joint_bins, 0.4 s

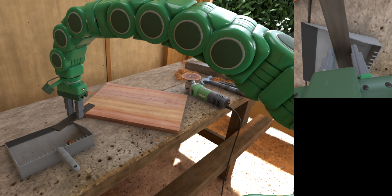R joints -47 21 -9 9 8 27 83, 453 685 96, 0 1 -100, -36 -93 -1, 33. Camera -220 401 523, 89 3 -46, 5 -100 4

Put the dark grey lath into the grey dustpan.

112 134 129 119 123 134 203 0
